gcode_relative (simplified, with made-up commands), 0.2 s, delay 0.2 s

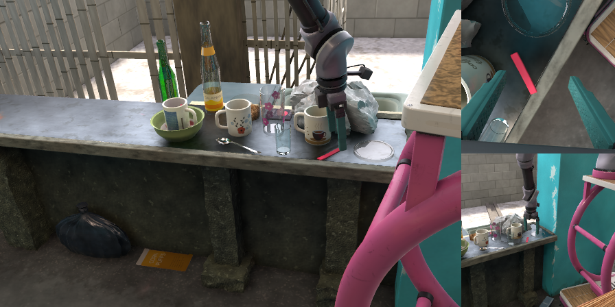R 567 -345 72, -8 -11 -99, -58 81 -5, 80. Camera 255 625 654, 47 -71 -52, -86 -50 -9

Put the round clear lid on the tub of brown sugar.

G91 G1 X-15.3 Y-16.5 Z-5.7 A1.2 B-0.7 C-3.2 S80.0
